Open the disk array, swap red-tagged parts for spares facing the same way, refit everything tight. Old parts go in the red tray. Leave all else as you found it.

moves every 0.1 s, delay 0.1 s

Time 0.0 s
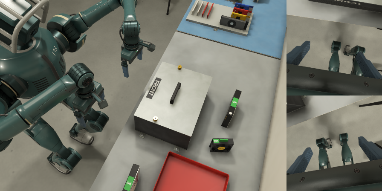C555 R450704374501600500453500412110e392662329 L484716443499600500453500411110e474673517

hold
R500498500 L500498500
R500492500e500492500 L500492500e500492500
R500484500e500483500 L500484500e500483500
R500478500e500478500 L500478500e500478500
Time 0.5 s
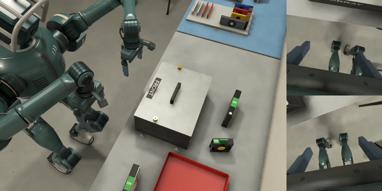C555 R450701374501600500453500412110e392661329 L484714443499600500454500411110e473672517

R500474500e500477501 L500474500e500477499
R500475500e500478501 L500475500e500478499
R500478500e500479500 L500478500e500479500
R500479500e500479500 L500479500e500479500
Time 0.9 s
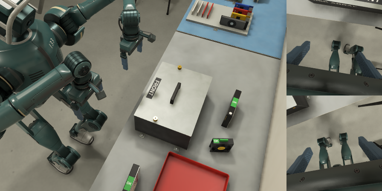C555 R450690374501600500453500412110e391651329 L484703443499600500453500411110e473662517

R500481500e500480500 L500481500e500480500
R500480500e500480500 L500480500e500480500
R500480500e500480500 L500480500e500480500
R500482500e500480499 L500482500e500480500
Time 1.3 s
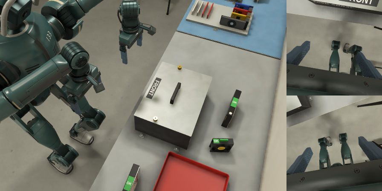C555 R450681374501600500453500412110e392642329 L484694443499600500453500411110e473652517

R500488500e500483498 L500488500e501483501
R500495500 L500495500
hold
hold
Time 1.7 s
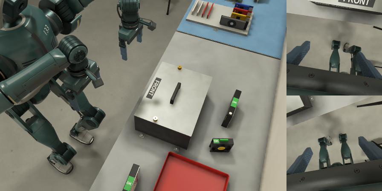C555 R450677374501600500453500412110e392635329 L484690443499600500453500411110e474646517

hold
hold
hold
B506503501
B516508504
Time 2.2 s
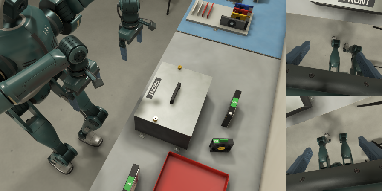C555 R450677374501600500453500412110e392635329 L484689443499600500454500411110e474646517

B527513507
B536518509
B544522510
B551525512
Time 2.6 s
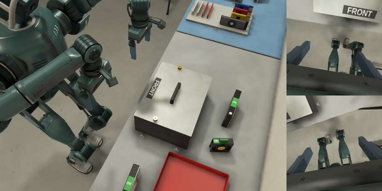C555 R463677375501600500454500411110e405635329 L495689445500600500455500411110e484646518

B555527513
B556528513
B556528513
B554527513
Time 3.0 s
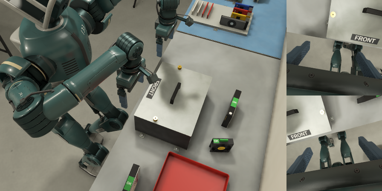C555 R492677378501600500458500409110e436635330 L522689449499600500459500409110e507646522

B549525512
B543521511
B534517508
B524512506
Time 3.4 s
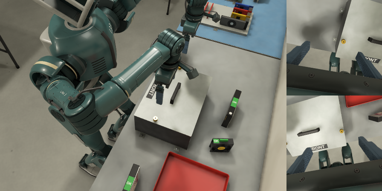C555 R519677382500600500461500408110e465635332 L546690454499600500462500407110e529646527

B514507503
hold
hold
hold
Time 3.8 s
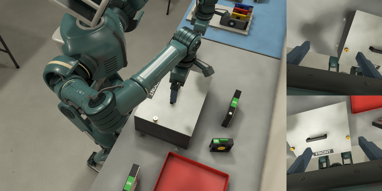C555 R528677384500600500462500407110e474635333 L554690456499600500463500407110e536646528

hold
hold
hold
hold
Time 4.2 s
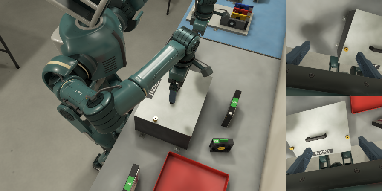C555 R527677383501600500462500407110e474635333 L553689456499600500463500407110e536646528

R497506499500522500460 L491511494500513500460
R494511498500545500460 L481523488500527500460
R492513496500553500460e488492497 L472532483500538500460
R492513497500553500460e488490498 L468536481500544500460
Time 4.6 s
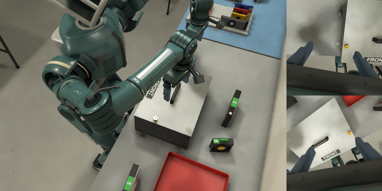C555 R526680383501600500427500432092e472635332 L548696452500600500439500421091e537648527

R492513497500553500460e489491499 L471533483500540500460
R492513497500554500460e489492499 L478526486499531500460
R492512497500553500460e490492500 L488514492499517500460
R493512497500553500468e491491501 L496504498500506500468
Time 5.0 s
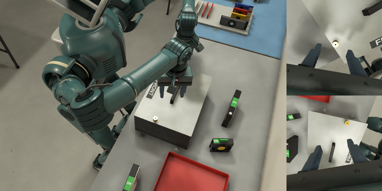C555 R522686381501600500400501507056e467631331 L537709446500600500407500463055e542652521

R493513497500554500500e491491502 L499500500
R492513497500553500500e491491503
R492513497500553500500e491490504
R492512497500554500500e491489505
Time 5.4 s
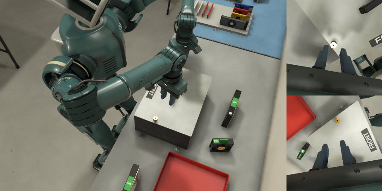C555 R519692380501600500436500577028e463627332 L536709445500600500406500466028e542652520

R492512497500553500500e492488506
R492513498500553500500e493488507
R493513498500554500500e495494504
R493513497500553500500e497500499
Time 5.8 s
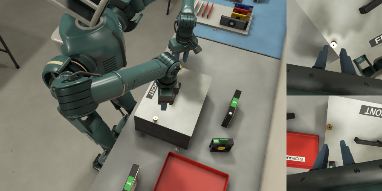C555 R515698379500600500512500599028e459621334 L536709445500600500406500465028e542652520

R492513496500554500500e498504495
R492513497500554500500e499507493
R492513497500554500500e499508492
R493513497500553500500e500507493
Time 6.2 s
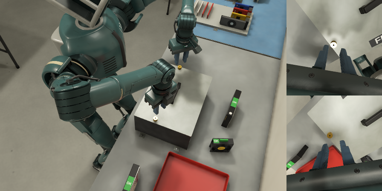C555 R512703378501600500580499560028e458623333 L536709445500600500406500465028e542652520

R493513498500553500500e500506495
R493512498500550501500e499501499
R495507498500531501500
R498502499500511500500
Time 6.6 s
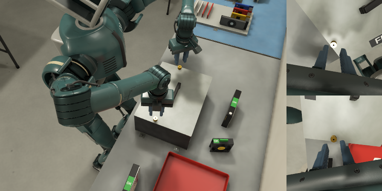C555 R509709377500600500599500490028e458625331 L536709445500600500406500465028e542652520

R500500500
hold
R501502501 L500502500
R501513501 L500513501
R501524502 L501524502
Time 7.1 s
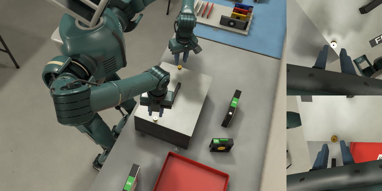C555 R509709377501600500599499486028e458624331 L536710445500600500406500465028e542652520

R500526501500500500500 L501526501
R500520500 L500520500e502505499
R500511500 L500510500
L500502500
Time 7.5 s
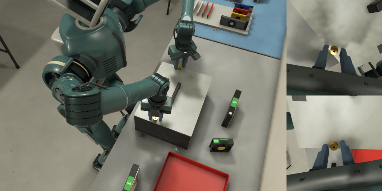C555 R510719377501600500599499486028e463627331 L537720446500600500406500465028e543656520

hold
R500499500500500500472 L500500500500500500472
hold
R500500500
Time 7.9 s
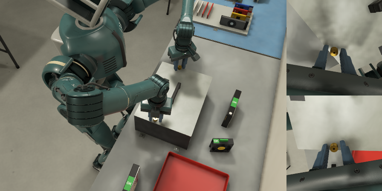C555 R509720377501600500599499486024e464627331 L537720446500600500406500465024e543656520

hold
hold
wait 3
R500500500500475499500e500516488 L500500500500475500500
R501500500500450499500 L500500500499451500500
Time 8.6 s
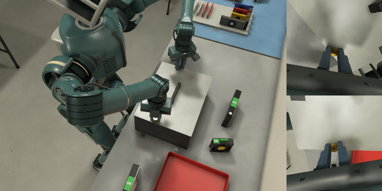C555 R509720377500600500599500486017e464627331 L537720446500600500406500465016e543656520

R501500500501442499500 L500500500500442500500
R501500500500442499500 L500500500500441500500e499494499
R501500500500441499500 L500500500499441500500
R501500500500441499500 L500500500499441500500e498494500
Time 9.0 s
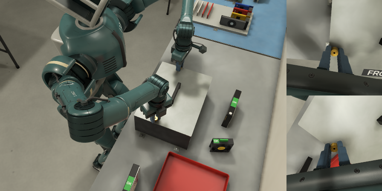C555 R509720377501600500579499561017e464636325 L537720446500600500460500408016e543655520

R501500500500442499500 L501500500499442500500
R501500500501442499500e500509495 L501500501499442500500e498494500
R501500501501441499500 L501500501499441500500
R501500501500442499500 L501500501500442500500
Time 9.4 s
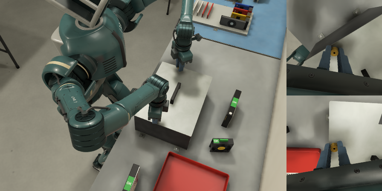C555 R509720377501600500502500600017e464641323 L537720446500600500547500412016e543652519

R501500501500441499500 L501500501500441500500e498493500
R501500501500441499500e500508497 L501500501499441500500
R501500501501442499500 L501500501499441500500
R501500501501442499500e500507497 L500500501499441500500e498493500
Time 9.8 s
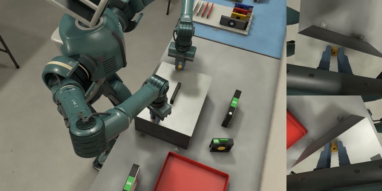C555 R509720377501600500423501564017e464645321 L537720445500600500598500480016e542650519

R501500501500441499500 L500500501500441500500
R501500501500440499500 L500500501500441500500
R501500502500441499500e500507498 L500500501500442500500e498492499
R501500502500442499500 L500500501500442500500
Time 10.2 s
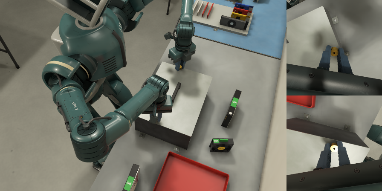C555 R509720377501600500402501481017e465648319 L537720445500600500577500564016e541647518

R501500502501441499500 L500499501499441500500e496491499
R501499501501441499500 L500499501499441500500
R500499501500442499500e500505498 L500499501499442501500e496491498
R500499501500441499500 L500499501499441501500
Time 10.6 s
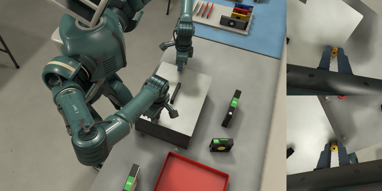C555 R509720377501600500453500412017e465652318 L537720446500600500499500600016e540643518

R500499501500441499500e500504499 L500499501500441500500
R500499501500445500500 L500499500500445500500
R500499501500466500500 L501499500500466500500
R501499501500488500500
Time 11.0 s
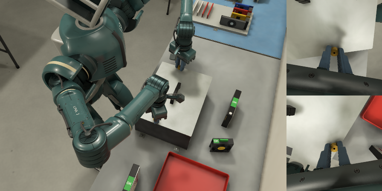C555 R509720377501600500537500407017e465654318 L537720446500600500423500564016e539640516

L501499500500498500500
hold
hold
R500499501500500500510 L501499500500501500510
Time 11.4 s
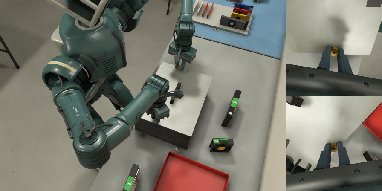C555 R509720377500600500547500412017e465654318 L537720446500600500416500555016e538639516

R500499501500500500507 L501499500500501500507
R500500501500501500500 L500500500500500500500
hold
R500501499500504500510 L499500500500504500510
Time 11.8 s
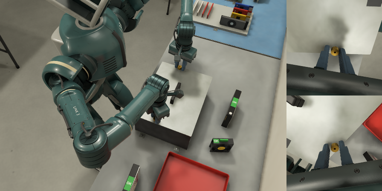C555 R510720377501600500547500412024e465654318 L537720446500600500417500555023e539639516

R500500500500525500500 L500500500500525500500e501503501
R500500500500547500500 L500500500500547500500
R500500500501556500500e498491502 L500500501500556500500
R500500500501558500500 L500500500500558500500
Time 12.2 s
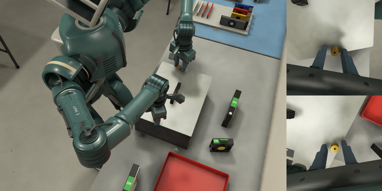C555 R509720377501600500512500401034e465654318 L537720446500600500442500581033e539641517

R499499500500559501500 L499501500501559500500e503506501
R500500500500559501500 L500501500501559499500
R500500500500559500500 L500500500500559499500
R500500500500559500500e499492502 L500500500500559500500e502507503
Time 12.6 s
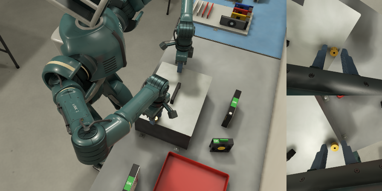C555 R509720377501600500431501428034e465650319 L537720446500600500526500596033e540644518

R500500500500558501500 L500500500500558500500
R500500500501558501500 L500500500500558500500
R500500500500559500500e498492503 L500500500501559500500e502506501
R500500500500559500500 L500500500501559500500
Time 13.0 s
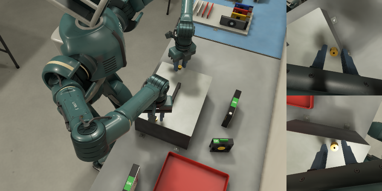C555 R509720377501600501400500509034e465648319 L537720446500600499592500540033e541648519

R500500500500559500500e499490504 L500500500500559500500
R500500499500558500500 L500500500500558500500
R500500500500559501500 L500500500500559500500e501504501
R500500500500559501500 L500500500500559500500
